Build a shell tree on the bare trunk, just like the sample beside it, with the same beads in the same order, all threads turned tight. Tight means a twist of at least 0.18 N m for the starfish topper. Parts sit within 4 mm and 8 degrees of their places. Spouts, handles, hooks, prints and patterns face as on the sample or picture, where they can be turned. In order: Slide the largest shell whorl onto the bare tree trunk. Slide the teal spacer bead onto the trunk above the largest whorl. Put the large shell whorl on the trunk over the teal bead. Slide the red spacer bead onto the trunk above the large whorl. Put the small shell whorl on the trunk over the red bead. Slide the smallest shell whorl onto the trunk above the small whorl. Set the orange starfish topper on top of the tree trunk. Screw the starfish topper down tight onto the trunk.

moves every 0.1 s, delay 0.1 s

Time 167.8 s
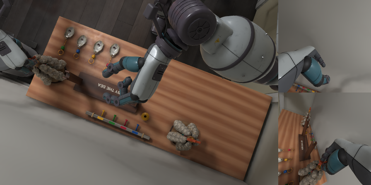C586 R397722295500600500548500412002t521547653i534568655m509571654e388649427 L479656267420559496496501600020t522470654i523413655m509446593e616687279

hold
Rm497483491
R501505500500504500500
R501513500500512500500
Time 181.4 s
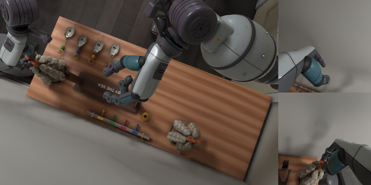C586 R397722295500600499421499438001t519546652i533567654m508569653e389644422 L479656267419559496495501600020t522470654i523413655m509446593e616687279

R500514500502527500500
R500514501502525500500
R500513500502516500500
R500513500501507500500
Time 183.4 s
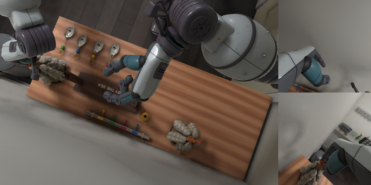C586 R397723296500600499402500520001t519546652i533567654m508569653e393642398 L480656267419559496495501600020t522470654i523413655m509446593e616687279

R500519500502525500500e507508474
R500519500502526500500e508507473
R500519500502527499500
R500519500502527499500
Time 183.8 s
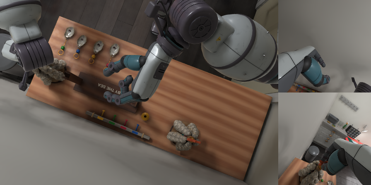C586 R397723296499600499415500553001t519546652i533567654m508569653e396643389 L480656267419559496495501600020t522470654i523413655m509446593e616687279

R500519500502526499500
R500519499502526499500e509502478
R500519499501525499500e510493478
R500519499501516499500e507494484
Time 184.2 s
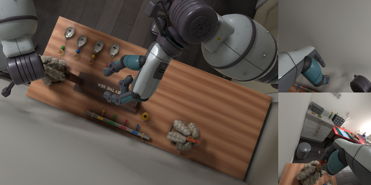C586 R397723296500600499439500579001t519546652i533567654m508569653e399642382 L480656267419559496495501600020t522470654i523413655m509446593e616687279

hold
R500519500502501499500
hold
R500519499
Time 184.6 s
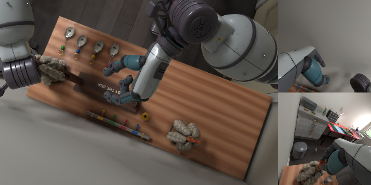C586 R397723296500600499444500583001t519546652i533567654m508569653e400641381 L480656267419559496495501600020t522470654i523413655m509446593e616687279

R500518499t503518494i498491497m500492497
R500515499t501500500i500499500m500499500
R500511499501499499500t500499500i500501500m499500500
R500506499m500501500
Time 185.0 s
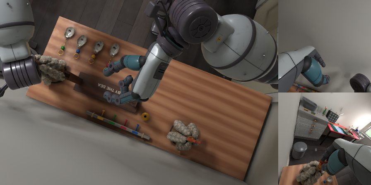C586 R397723296500600500443500582004t519544653i533568654m508570653e400641381 L479656267419559496495501600020t522470654i523413655m509446593e616687279

R500502499t500500499i500501500m500501500
R500500500500499500500t500499500i500501500m500501500
R500496500t501496500i500505500m500505500e501492501
R500490500t502492501i500513500m501511501e503483499
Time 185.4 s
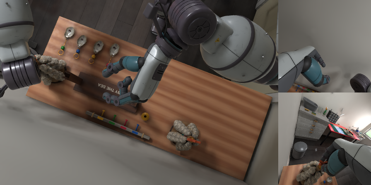C586 R397722296500600500442500582008t519543652i533570654m508572653e399640381 L479656267420559496495501600020t522470654i523413655m509446593e616687279

R501484499501498500500t502491501i500513500m501512501e504480498
R501482500502494499500i500508500m501507501e502484502
R500485500502486499500t501499500i501500500m500499500e499489508
R499492500501475500500m500497500e495492516
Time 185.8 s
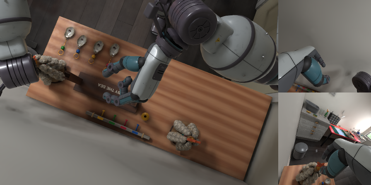C586 R397714295500600501435500576027t521535653i533582654m509583654e400633382 L479655266419559496495501600020t522470654i523413655m509446593e616687279

R500501501500467500500i500498500e492494523
R501504501500464500500
R500501500500464500500
R500501500500463500500e490498532
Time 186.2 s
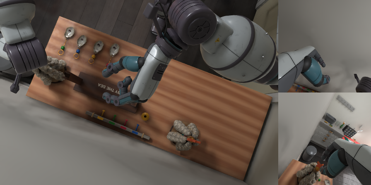C586 R397714296500600502407499537024t521536653i533580654m509580654e397631392 L479656267419559496496501600020t522470654i523413655m509446593e616687279

R501502500499463500500
R501502501499464500500
R500501501499464499500e490506540
R500502500500464499500
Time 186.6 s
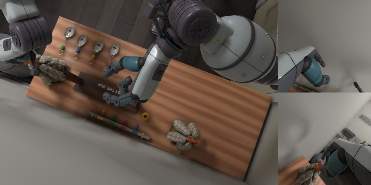C586 R397714296499600502401499487024t521536653i533580654m509580654e392632406 L479656267419559496496501600020t522470654i523413655m509446593e616687279

R500501500499463499500e493507539
R500503501499463500500
R499501501499464499500
R500501500499464499500
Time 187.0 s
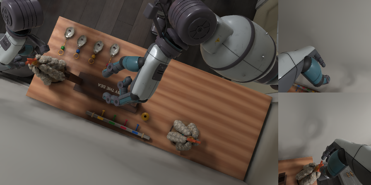C586 R397714296498600502420500440024t521536653i533580654m509580654e390635421 L479656267419559496496501600020t522470654i523413655m509446593e616687279

R499501500499464499500e496519535
R499501500499463499500
R499501500499464499500
R499500500499465499500
